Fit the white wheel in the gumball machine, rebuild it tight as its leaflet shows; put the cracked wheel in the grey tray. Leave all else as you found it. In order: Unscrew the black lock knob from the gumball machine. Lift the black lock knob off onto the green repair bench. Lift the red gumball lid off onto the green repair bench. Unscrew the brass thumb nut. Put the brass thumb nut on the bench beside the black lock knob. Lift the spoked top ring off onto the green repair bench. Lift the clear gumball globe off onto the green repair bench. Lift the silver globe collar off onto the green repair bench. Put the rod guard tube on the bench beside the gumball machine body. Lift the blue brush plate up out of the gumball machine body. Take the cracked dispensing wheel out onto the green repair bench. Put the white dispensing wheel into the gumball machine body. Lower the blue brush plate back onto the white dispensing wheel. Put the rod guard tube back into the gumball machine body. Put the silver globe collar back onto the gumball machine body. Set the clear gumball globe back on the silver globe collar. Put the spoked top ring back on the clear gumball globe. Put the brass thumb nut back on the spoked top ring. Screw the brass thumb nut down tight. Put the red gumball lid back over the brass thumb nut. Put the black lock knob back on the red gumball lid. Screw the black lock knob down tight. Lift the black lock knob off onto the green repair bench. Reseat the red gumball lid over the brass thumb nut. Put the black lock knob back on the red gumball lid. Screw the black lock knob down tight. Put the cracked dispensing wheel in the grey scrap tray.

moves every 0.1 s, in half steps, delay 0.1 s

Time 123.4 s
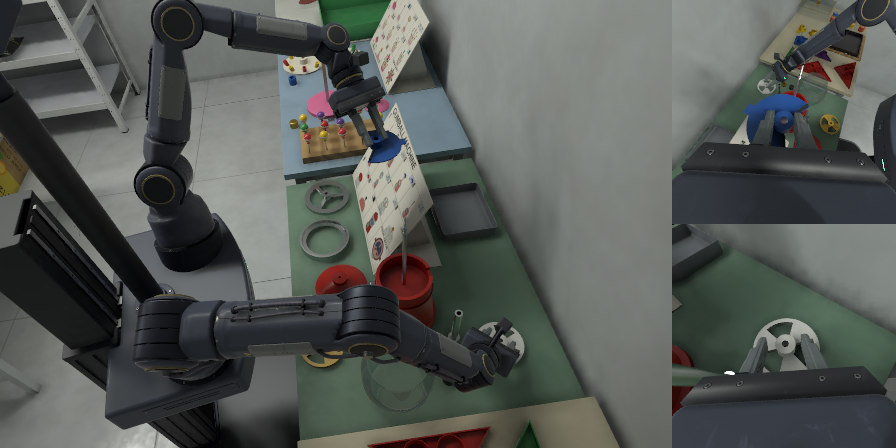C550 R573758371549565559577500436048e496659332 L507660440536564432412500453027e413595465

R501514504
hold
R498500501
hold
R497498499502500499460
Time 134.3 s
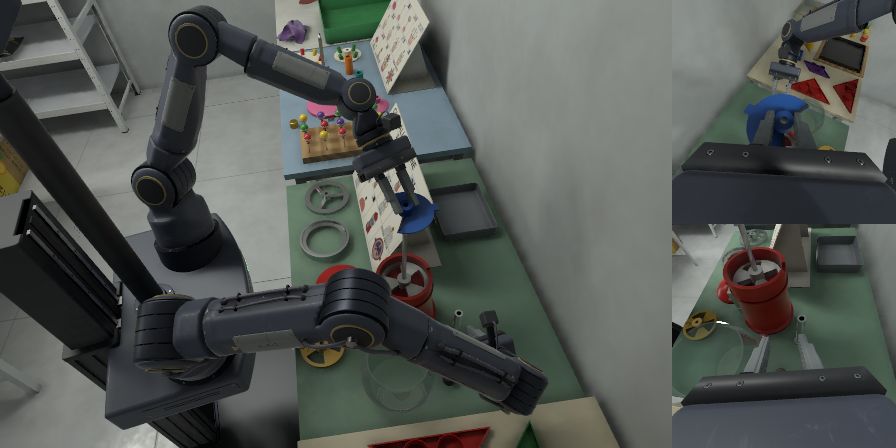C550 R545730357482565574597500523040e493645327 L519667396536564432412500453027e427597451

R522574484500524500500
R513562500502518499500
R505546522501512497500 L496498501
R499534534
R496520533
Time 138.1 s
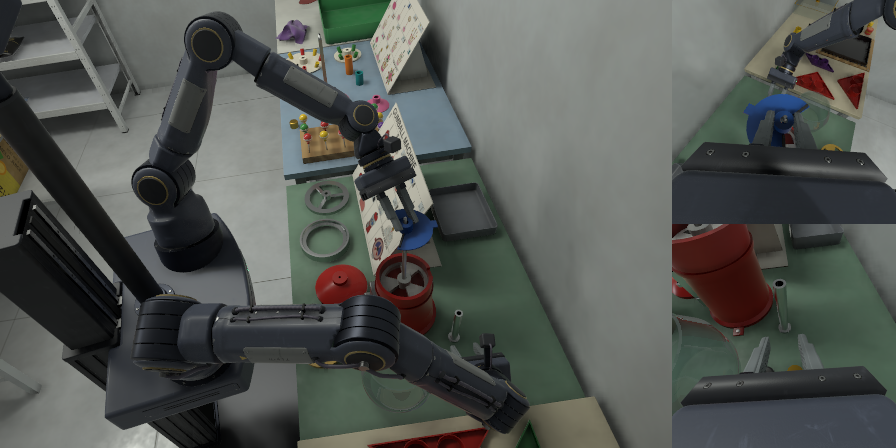C550 R548747361493564576600500509040e495656327 L519679396536564432412500453027e432601453

L496500501
L496502501
hold
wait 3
R495506518 L498518501
R495516537 L498540501
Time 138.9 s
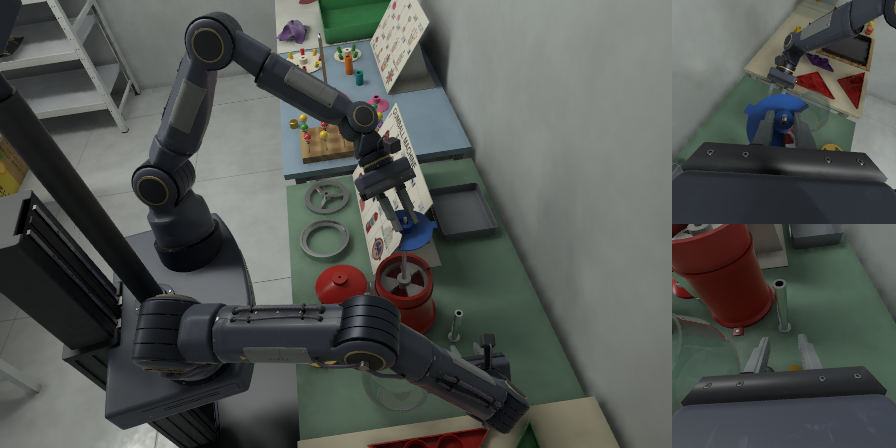C550 R548747361493564576600500509040e496656327 L519680396536564432412500453027e433601453

R495526554 L498564501
R493530563 L497580499
R493528557 L498584501
R494526546 L498584501
R495524529 L497586499
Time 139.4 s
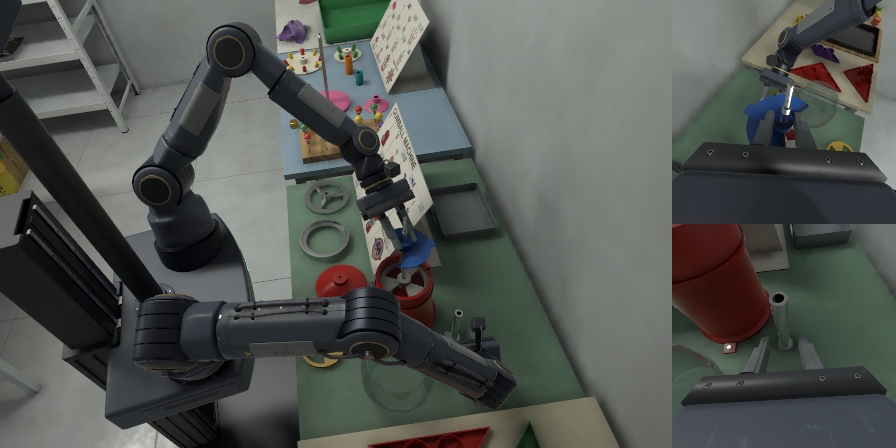C550 R547755376493564576600500509040e497661334 L519700396536564432411500454027e443612458

R496518514 L497582499
R497508505 L499570498
R498502501 L498556501
L497540499
L498530501
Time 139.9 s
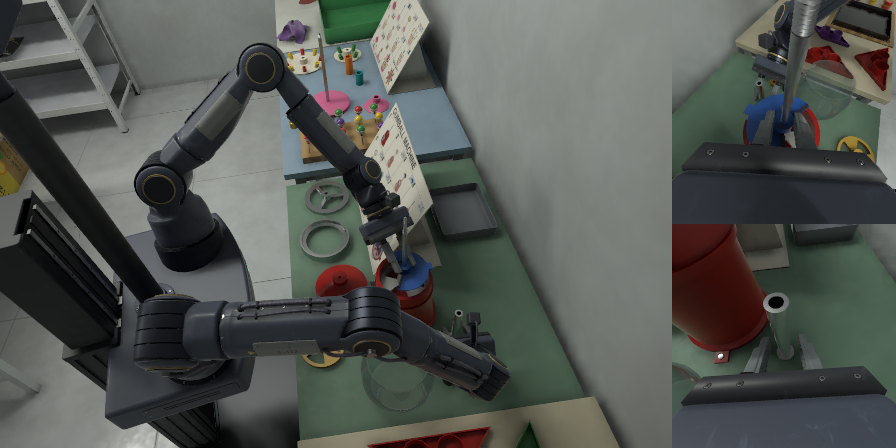C550 R547758379493564576600500509040e497663335 L519719396536564432412500453027e451624463

L498522501
L498518501
L498510501
hold
hold
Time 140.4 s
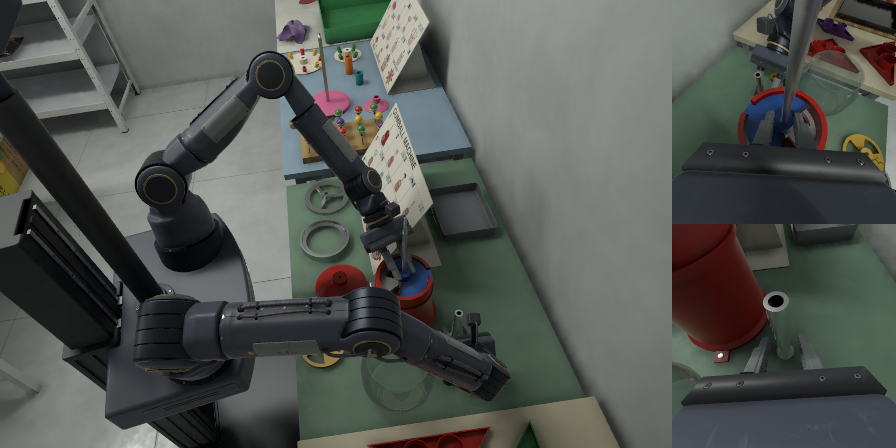C550 R547758379493564576600500509040e497663335 L519724396536564432412500453027e453628464

R498498501500500500460
hold
hold
hold
hold
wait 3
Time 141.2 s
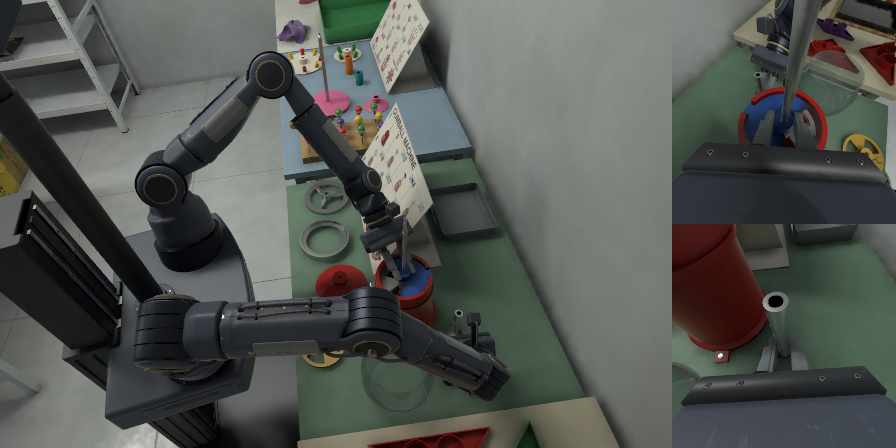C550 R547758379493564576600500509016e497663335 L519724396536564432412500453027e453628464

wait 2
R498480501 L497500499500500500518
R498456501
R496428501
R494410502
R494394502e481416506
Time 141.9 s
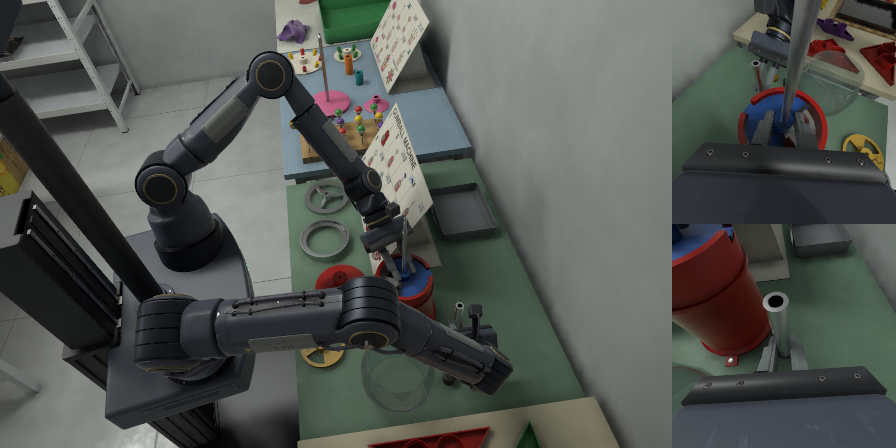C550 R546748379494564576600500509016e496655335 L518724396536564432412500453037e453628464

R491392505e478420509 L499496503
R491392505e473422507 L492484513
R491392505 L483468526
R489388506 L476452542502500499500
R489392506 L471448552503504497487
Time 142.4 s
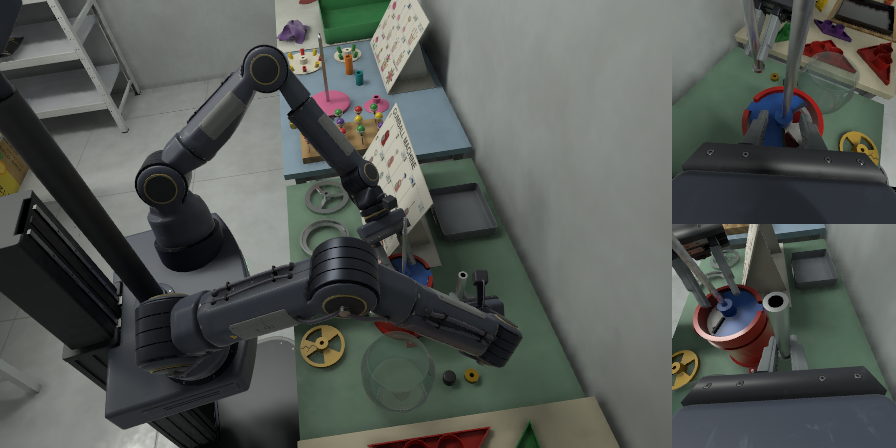C550 R545716380494564576600500509016e487628336 L516718401536564432412500453045e448622466

R491388505 L467462561513516489500
R489392506 L465488560527530479500
R491392505 L466510557536542469500
R491392505 L467528555541550465500
R488392508 L469536552542556467500
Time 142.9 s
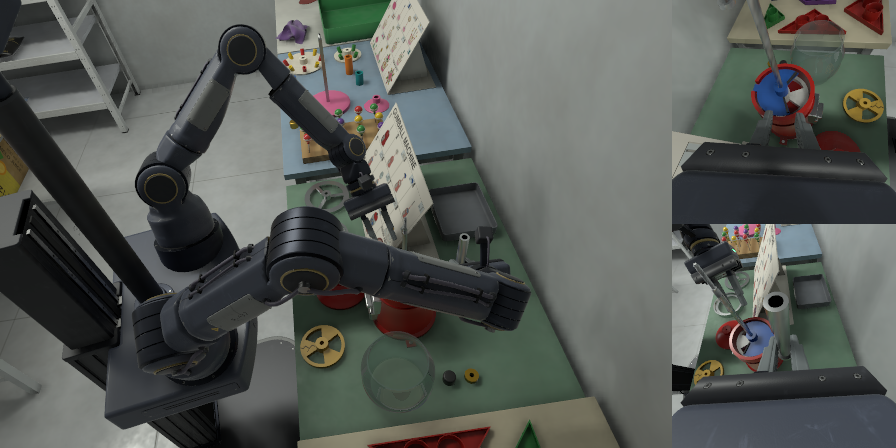C550 R543686381493564576600500509016e476613335 L507716416531573440405529486032e440614470

R482394510e462462506 L469536552542560467500
R472400518 L469536554541562470500
R457408531 L467536555539564470500
R438428543 L469534552537564473500
R425448552 L467536555538566475500
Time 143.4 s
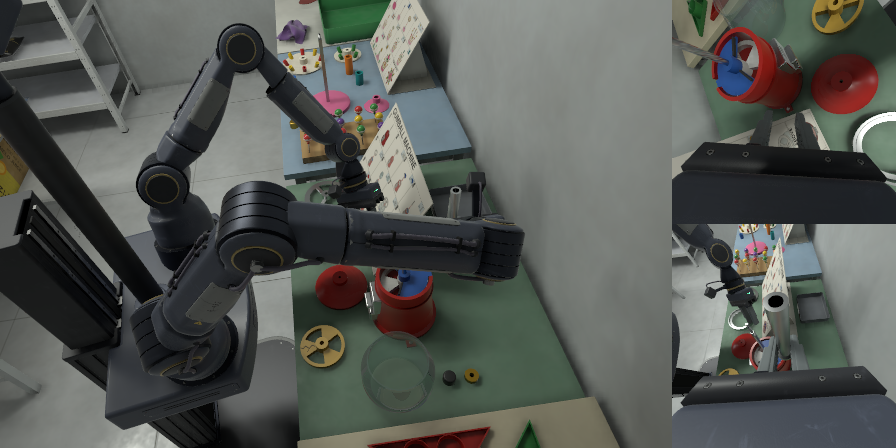C550 R533662388494564576600500509016e462600335 L499726431523586453428547551032e438615472

R424472550 L467536553536568480500
R429490546 L467536555534570482500
R449510536 L469534554532572483500
R467522521 L469534552531572486500
R484526509 L467536553530574488500
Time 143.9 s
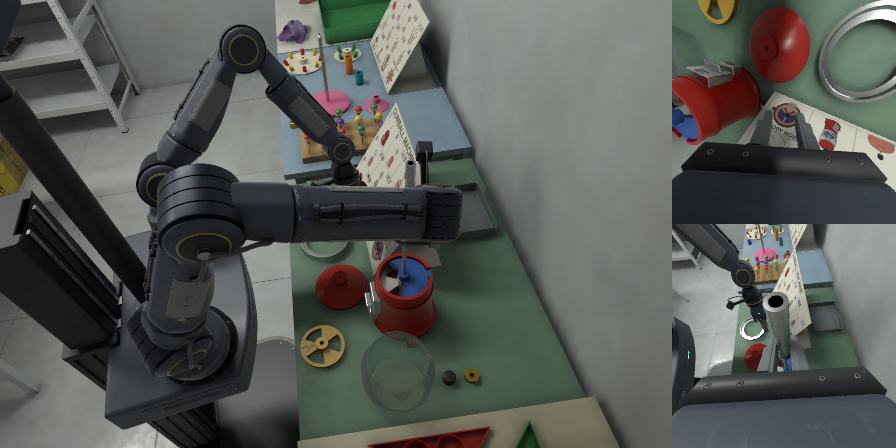C550 R519660398493564576600500509016e452594334 L492735444514594468480534592032e439616473

R494520502 L467534553529574491500
R497512499 L467534555527576493500
R497502499 L469532554524574496500
L467534555523576501500
L467534553522574503500
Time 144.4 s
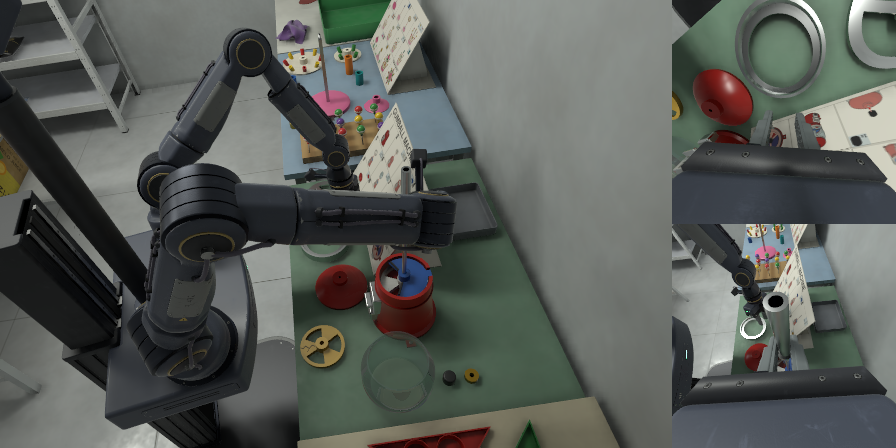C550 R517664399493564576600500509016e452594334 L483746461502599487554509584032e441621476

L473538545518564503500
L480542534511550503500
L488536521507530502500
L494524508504512501500
hold
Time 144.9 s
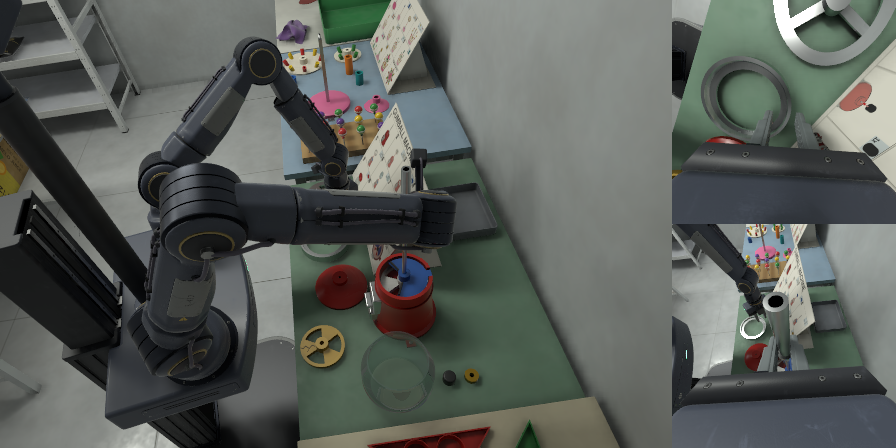C550 R518664399493564576600500509016e452594334 L478755469497600497582504557032e445627477

hold
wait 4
L499500498
hold
hold
hold
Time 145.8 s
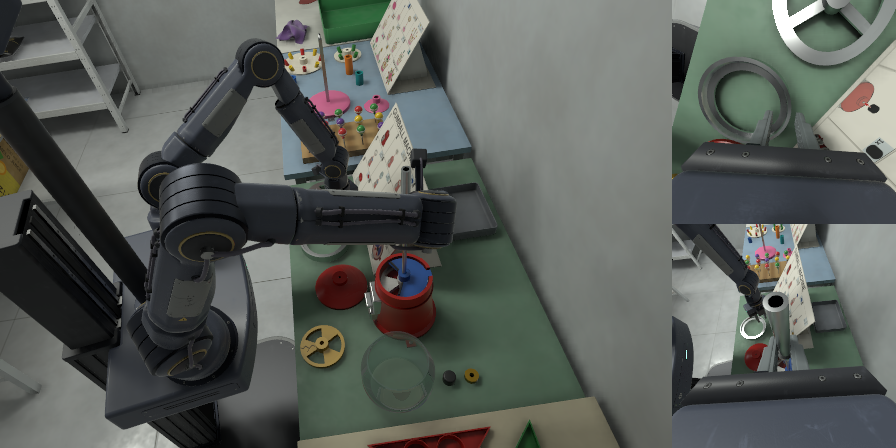C550 R517664399493564576600500509016e452594334 L478756468497600498582504558032e445627477

R497500499
R497502499
R498504501
R498506501
R497510499
R497510499
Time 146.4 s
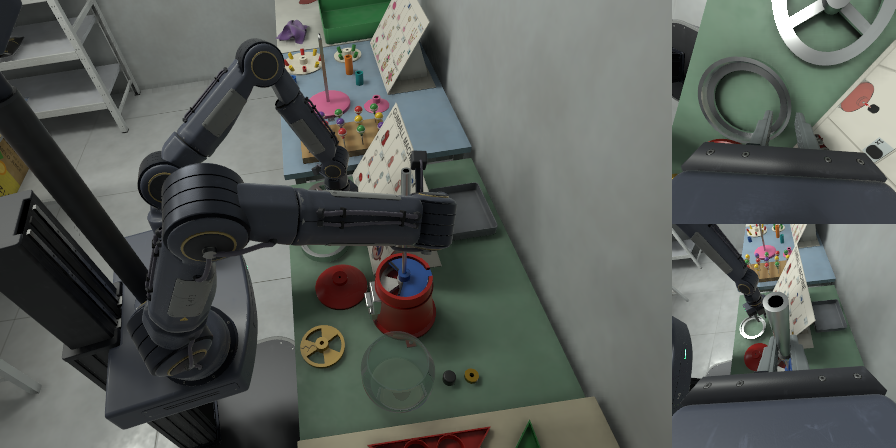C550 R518666399493564576600500509016e453594335 L478756468497600498582504558032e445627477

R497510499
R497510499
R497510499
R497508499
R498508501
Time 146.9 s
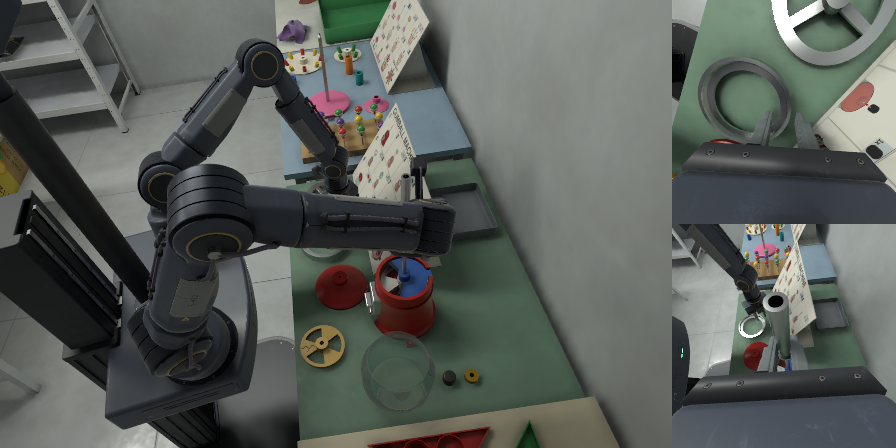C550 R517669399493564576600500509016e454595335 L478756468497600498582504558032e445627477

R498510501
R497510499
R497510499
R497510499
R497510499
